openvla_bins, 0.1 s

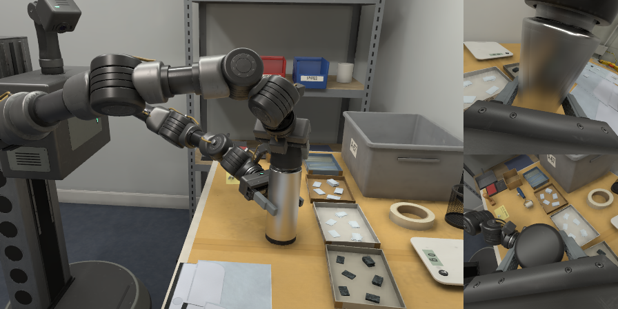R 132 -8 872, 26 44 86, 93 14 -35, 71. L 130 122 898, 55 48 -68, -82 18 -54, 74. Camera 1275, 2 -94 -35

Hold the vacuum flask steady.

129 129 128 127 150 136 133 128 128 128 128 128 128 133
